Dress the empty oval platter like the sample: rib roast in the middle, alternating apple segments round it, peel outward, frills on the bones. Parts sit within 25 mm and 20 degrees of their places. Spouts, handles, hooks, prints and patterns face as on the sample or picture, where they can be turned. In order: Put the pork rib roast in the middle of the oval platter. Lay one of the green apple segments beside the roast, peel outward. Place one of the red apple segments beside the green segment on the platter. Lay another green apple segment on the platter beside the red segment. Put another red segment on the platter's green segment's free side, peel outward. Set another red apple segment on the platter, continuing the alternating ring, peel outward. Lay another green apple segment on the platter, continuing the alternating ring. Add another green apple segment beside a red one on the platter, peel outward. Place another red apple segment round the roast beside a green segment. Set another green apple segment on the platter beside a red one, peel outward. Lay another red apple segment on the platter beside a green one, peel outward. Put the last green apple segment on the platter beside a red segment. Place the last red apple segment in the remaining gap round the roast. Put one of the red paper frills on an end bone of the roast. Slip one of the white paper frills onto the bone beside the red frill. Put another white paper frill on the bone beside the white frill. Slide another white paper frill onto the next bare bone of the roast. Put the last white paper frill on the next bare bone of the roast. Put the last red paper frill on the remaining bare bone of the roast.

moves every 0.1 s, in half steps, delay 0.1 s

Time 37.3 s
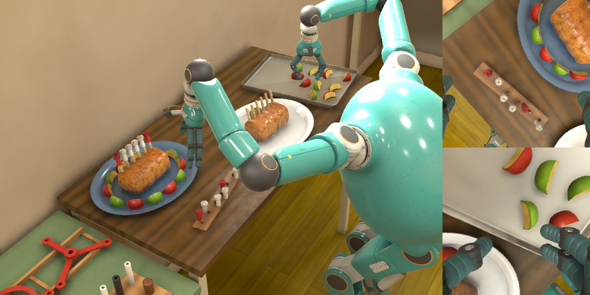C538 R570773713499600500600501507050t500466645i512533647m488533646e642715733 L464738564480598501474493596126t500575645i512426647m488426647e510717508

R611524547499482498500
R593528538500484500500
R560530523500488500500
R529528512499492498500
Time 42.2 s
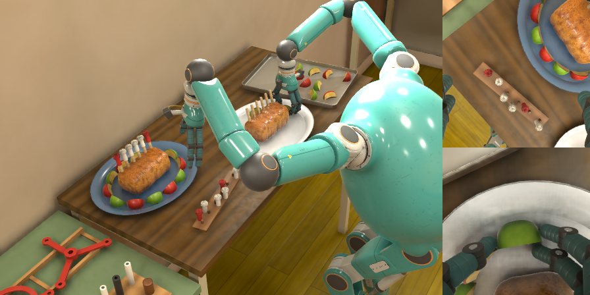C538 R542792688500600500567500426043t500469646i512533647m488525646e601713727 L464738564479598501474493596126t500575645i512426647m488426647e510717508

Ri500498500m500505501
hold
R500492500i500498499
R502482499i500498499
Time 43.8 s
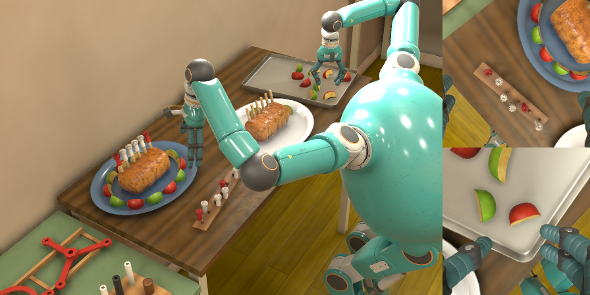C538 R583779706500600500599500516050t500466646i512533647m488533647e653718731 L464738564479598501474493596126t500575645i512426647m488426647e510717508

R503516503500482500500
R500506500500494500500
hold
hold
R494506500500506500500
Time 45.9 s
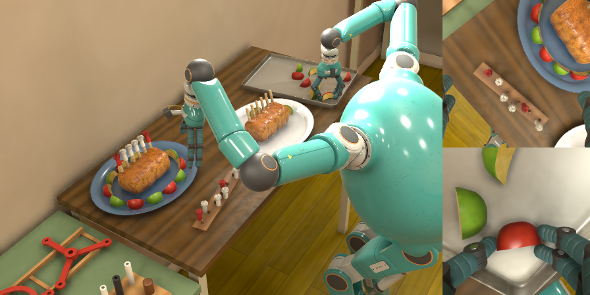C538 R582793706500600500598500519039t500472645i512530646m488527646e649719733 L464738564479598501474493596126t500575645i512426647m488426647e510717508

R500496500
R500490500
R498472501
R491454499
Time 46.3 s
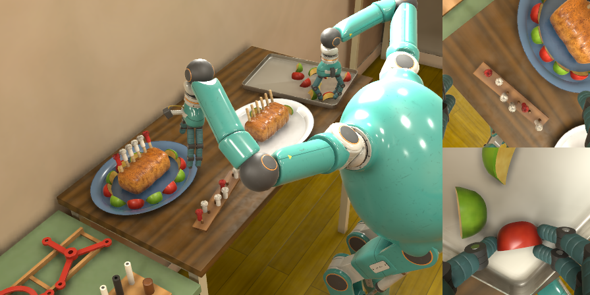C538 R582791706500600500598500519038t500473646i512530647m488525646e650719732 L464738564479598501474493596126t500575645i512426647m488426647e510717508

R465444494
R433442487499498498500
R402450482499490498500
R382462476500482500500
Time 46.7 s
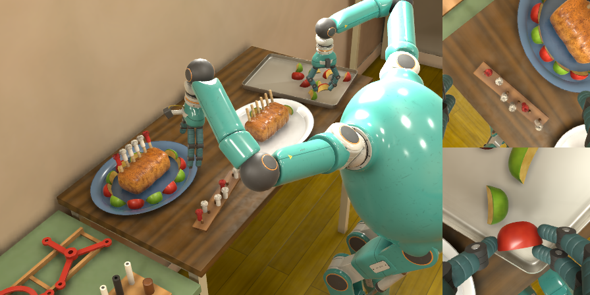C538 R572779704500600500598500521037t500473646i512530647m488524646e636714733 L464738564479598501474494596126t500575645i512426647m488426647e510717508

R374472472500476500500i500490498m500501500
R373478470500472500500e373480477
R375486468499468503500e379486467
R374490464499468503500e383494459
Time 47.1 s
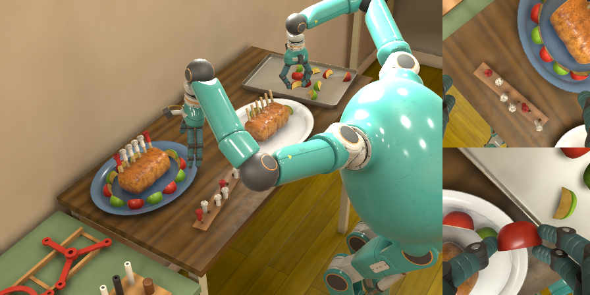C538 R544773698501600500592499539037t500473646i512530647m488525646e608709728 L464738564479598501474494596126t500575645i512426647m488426647e510717508

R374498460501468502500e381502449
R375504455501468502500
R383520446501472502500
R396534442501478502500
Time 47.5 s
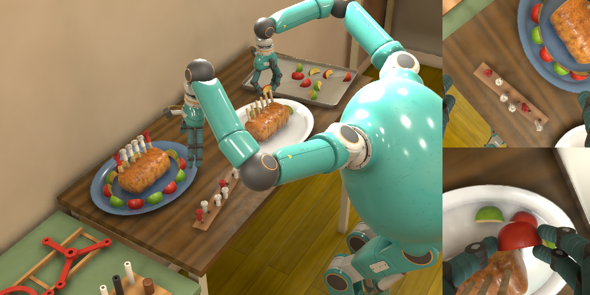C538 R517773689501600500580499560037t500473646i512530647m488525646e582712715 L464738564479598501474494596126t500575645i512426647m488426647e510717508

R428554443501486502500
R457568450501492502500
R482568468
R495554483t500503499i500492498m500501500
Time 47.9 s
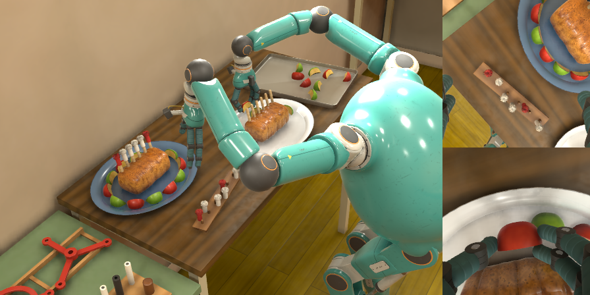C538 R503786678501600500574499567037t500473646i512530647m488525646e570720707 L464738563479598501474494596126t500575645i512426647m488426647e510717508

R500534494
R502518499i500494499
R501508502t500502500i500498500
R501506502t500501500i500501500
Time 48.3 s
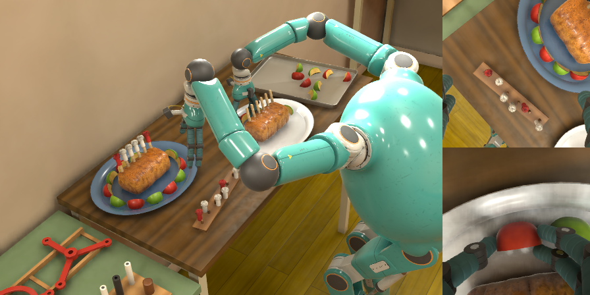C538 R503792676500600500574499567039t500472646i512529647m488525646e569722707 L464738564479598501474493596126t500575645i512426647m488426647e510717508

Rt500499500i500503500m500502500
Rt500497500i500504500m500503500
hold
hold
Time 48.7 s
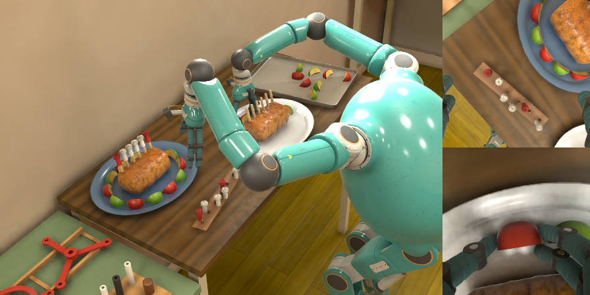C538 R503793676500600500574499567043t500470646i512533647m488527646e569722707 L464738564479598501474493596126t500575645i512426647m488426647e510717508

R500494500i500501500m500502500
R500486500i500498500
R500466506i500497500m500502500
R503448516t500497500i500499500m500504501
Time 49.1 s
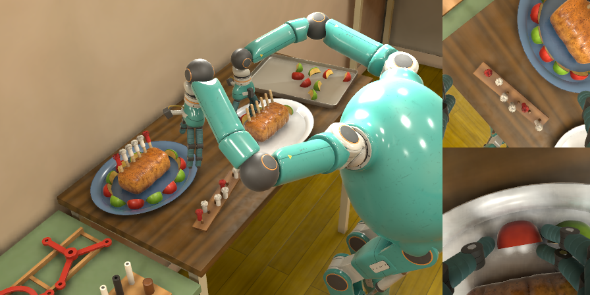C538 R503790676500600500574500567046t500469646i512533647m488529646e570721707 L464738564479598501474493596126t500575645i512426647m488426647e510717508

R511438534i500501500e524464511
R524436556500498500500m500503500
R545444576500496500500
R565460587500494500500
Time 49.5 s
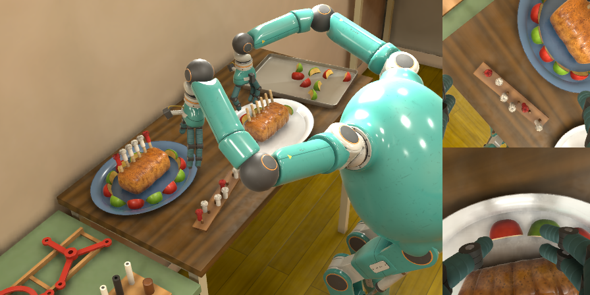C538 R507777686500600500574500568050t500466646i512533647m488533647e578714713 L464738563479598501474493596126t500575645i512426647m488426647e510717508

R579476591500492500500
R586488586499488498500
R591496583499488498500
R593500582500488500500e602500546
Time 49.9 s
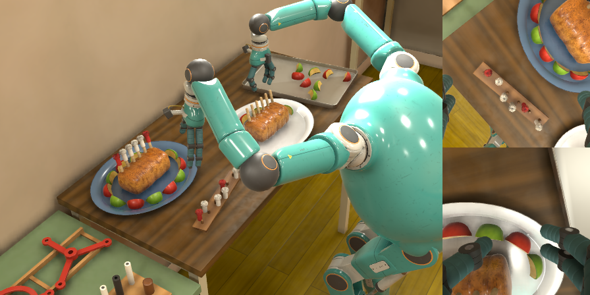C538 R524773705500600500569500573050t500466646i512533647m488533647e598714726 L464738564479598501474493596126t500575645i512426647m488426647e510717508

R593504578500488500500e604502537
R595508575499488498500e601506529
R597514575499488498500
R596516573500488500500
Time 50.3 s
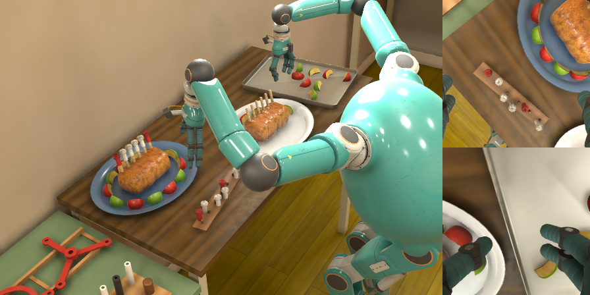C538 R545774721500600500562500579050t500466646i512533647m488533647e621715733 L464738564479598501474493596126t500575645i512426647m488426647e510717508

R586522561500488500500
R569524548499490498500
R542524529499494498500
R519522513500496500500
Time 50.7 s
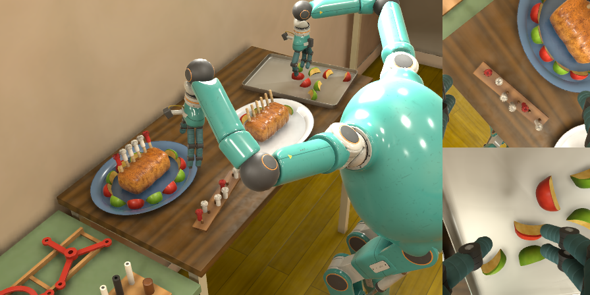C538 R562779734500600500555500583050t500466646i512533647m488533647e637719735 L464738564479598501474493596126t500575645i512426647m488426647e510717508

R506514505
hold
R500500500
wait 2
R500506500
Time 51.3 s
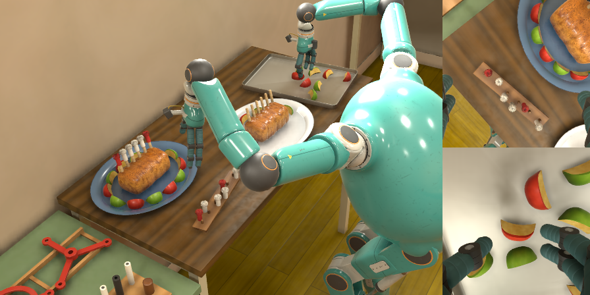C538 R564781734500600500554500584050t500466646i512533647m488533647e638719735 L464738564479598501474493596126t500575645i512426647m488426647e510717508

R501514502501498497500
R503526501
R500536500
R500540500
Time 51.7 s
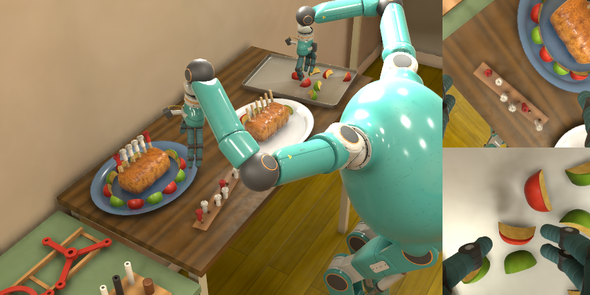C538 R564786735501600500553499584050t500466646i512533647m488533647e637721735 L464738564479598501474493596126t500575645i512426647m488426647e510717508

R500538500
R500528500
R500518500t500505500i500495500m500496500
R500508500t500512500i500488500m500488500
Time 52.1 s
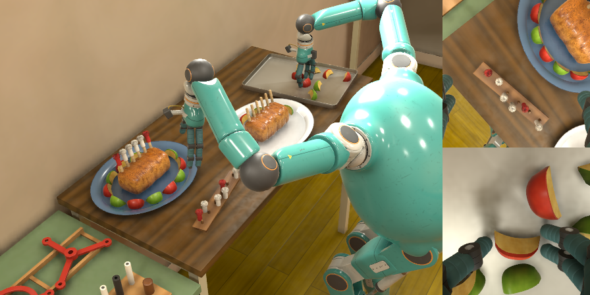C538 R564792735501600500553499585049t500467646i512532647m488533647e636722736 L464738564479598501474493596126t500575645i512426647m488426647e510717508

R500504500t500512500i500487500m500488500
Rt500501499i500500499m500499499
Rt500503498i500502499m500497498
Rt500506497i500501499m500494498
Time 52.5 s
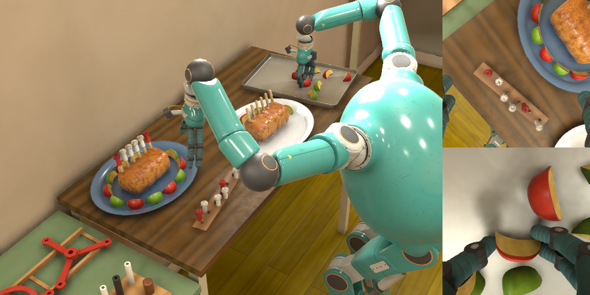C538 R564793735501600500553499585041t500470646i512525646m488531647e636722736 L464738563479598501474493596126t500575645i512426647m488426647e510717508

Rm500495499
Rt500507498i500497499m500493499
R500498500t500506499
R500492500
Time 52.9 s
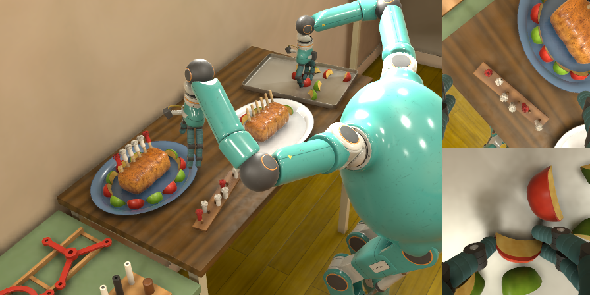C538 R564793735501600500553499585038t500472645i512523645m488531647e636722736 L464738564479598501474493596126t500575645i512426647m488426647e510717508

R500476500m500492499
R499460496e503484495
R498444480501498502500e502478493
R495434458500494500500
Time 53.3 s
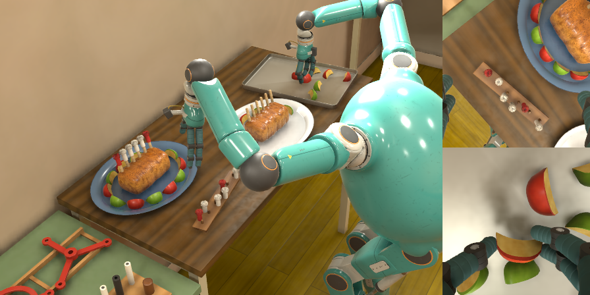C538 R564785733500600500553500585038t500472645i512523645m488531647e637720735 L464738564479598501474494596126t500575645i512426647m488426647e510717508

R488440426500482500500
R481452399500466500500
R479466385499448498500
R478478383499434498500e441476491
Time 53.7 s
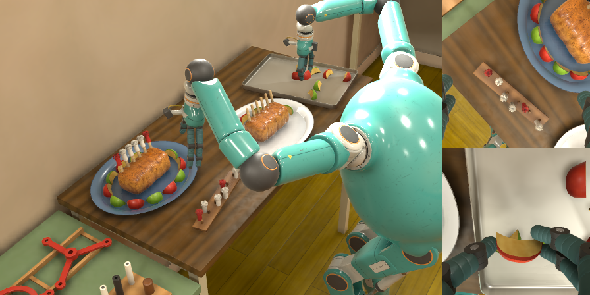C538 R560774713500600501531499595038t500472645i512523645m488531647e631715734 L464738564479598501474494596126t500575645i512426647m488426647e510717508

R475492380497426499500e429478488
R471506381498426501500e418486486
R469526386498436501500e409496482
R469544399498450501500e407504479
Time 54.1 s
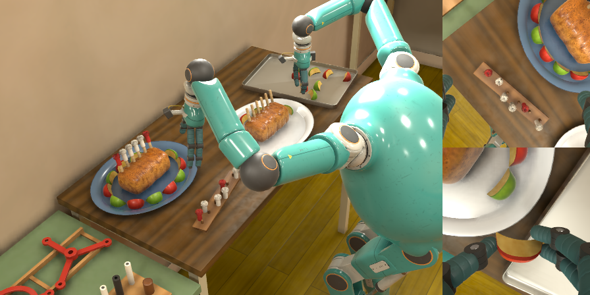C538 R554775688500600501479499598038t500472645i512523645m488531647e613712731 L464738564479598501474494596126t500575645i512426647m488426647e510717508

R473560420498470501500e418512479
R480566448500486500500
R487558473
R495546489
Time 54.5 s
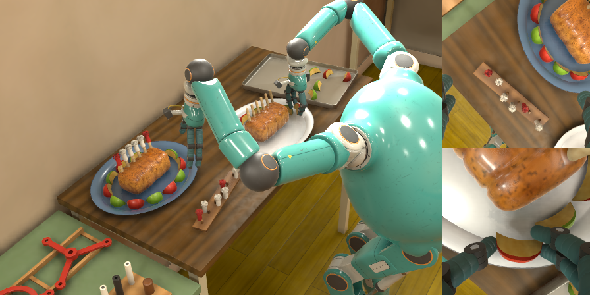C538 R549788675501600501464499593038t500472645i512523645m488531647e599716727 L464738564479598501474493596126t500575645i512426647m488426647e510717508

R497530497
R499516498t500504499m500493498
R500506500t500501500m500498500
R501504502t500499500i500501500m500501500
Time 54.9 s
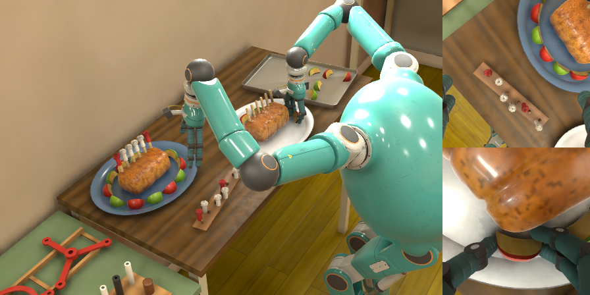C538 R549792674500600501464499593038t500472645i512523645m488531647e597718727 L464738564479598501474493596126t500575645i512426647m488426647e510717508

R501502502t500498500i500502500m500502500
Rt500498500i500503500m500502500
hold
Rt500499500i500502500
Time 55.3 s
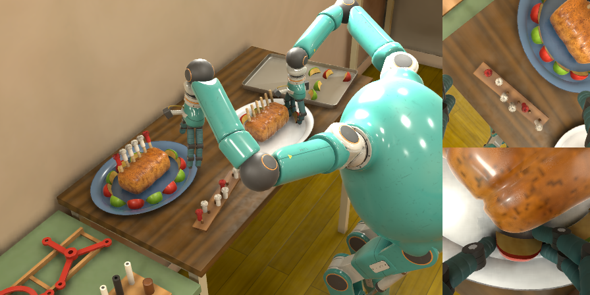C538 R549793674500600501465499594043t500470645i512525645m488533647e597718727 L464738564479598501474493596126t500575645i512426647m488426647e510717508

Rt500499500i500504501m500498500
R500494500t500499500i500504501
R500486500
R504468505i500502501
R506450513t500497500i500504500m500502500
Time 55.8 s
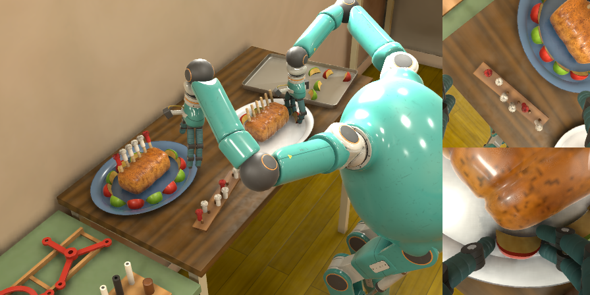C538 R549790675500600501465499593044t500469645i512529646m488532647e599717728 L464738564479598501474493596126t500575645i512426647m488426647e510717508

R515436529m500502500
R525434547i500503500e565474513
R537442572500504500500e588482519
R546456593499506498500e601496521
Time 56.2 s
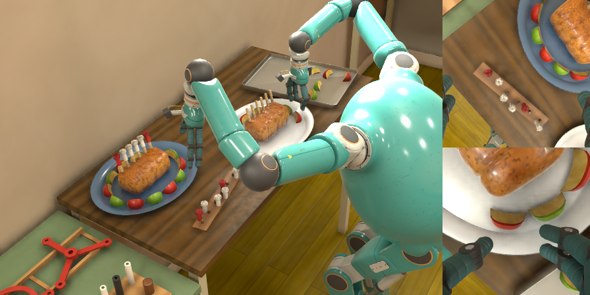C538 R553777683500600501465499594049t500466645i512533646m488533647e612712731 L464738564480598501474493596126t500575645i512426647m488426647e510717508

R549480602499508498500
R547504603500512500500
R541522590500512500500
R532534570500510500500
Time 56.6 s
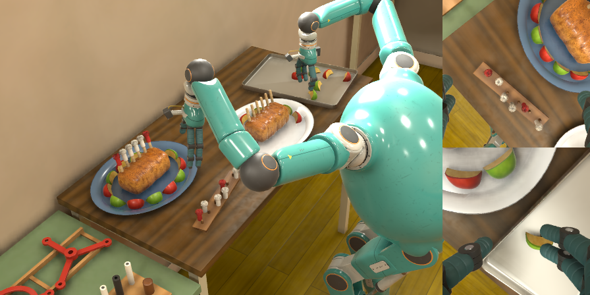C538 R564774704500600500472500596050t500466645i512533647m488533647e633716734 L464738564479598501474493596126t500575645i512426647m488426647e510717508

R518534538502508499500
R507528515
hold
R500506500
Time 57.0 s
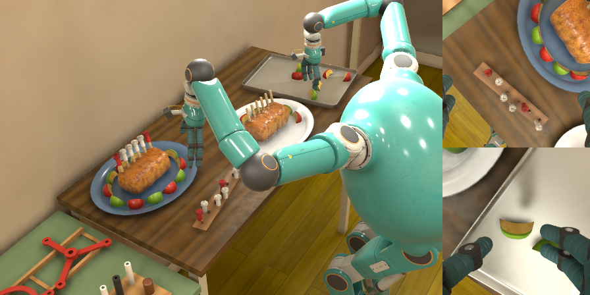C538 R567781712500600500476500597050t500466645i512533647m488533647e637719735 L464738564479598501474493596126t500575645i512426647m488426647e510717508

hold
hold
R499504498500498500500
R501512497498494501500
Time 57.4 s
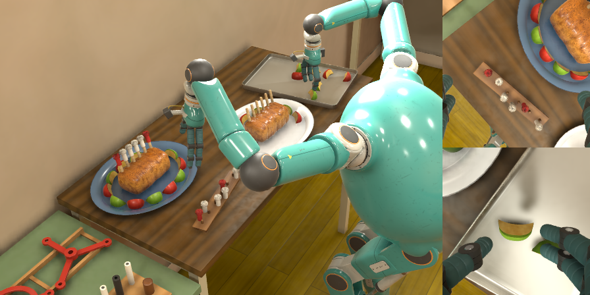C538 R567781712500600501476499597050t500466645i512533647m488533647e637719735 L464738564479598501474493596126t500575645i512426647m488426647e510717508

R501526497
R500536500500498500500
R500538500e494504502
R500536500e496502501
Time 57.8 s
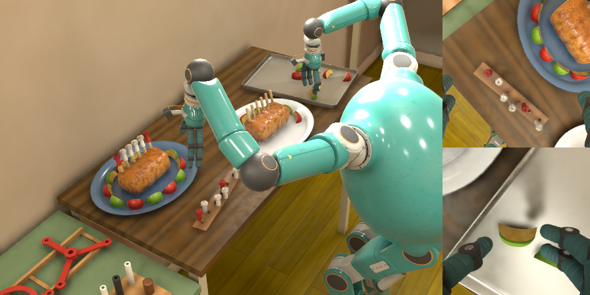C538 R567787711500600500473500596050t500466645i512533647m488533647e636720735 L464738564479598501474493596126t500575645i512426647m488426647e510717508

R499528498
R500520500t500504500i500496500m500496500
R500510500t500512500i500488500m500488500
Rt500512500i500488500m500488500
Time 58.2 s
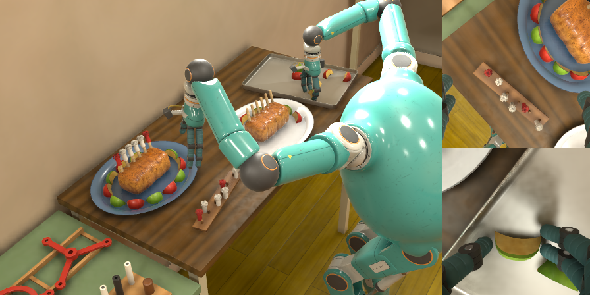C538 R567793711500600500473500596046t500468645i512531647m488531647e636721735 L464738564479598501474493596126t500575645i512426647m488426647e510717508

Rt500500499i500501500m500499500
Rt500502498i500503499m500496498
Rt500504498i500502499m500494498
R500502500
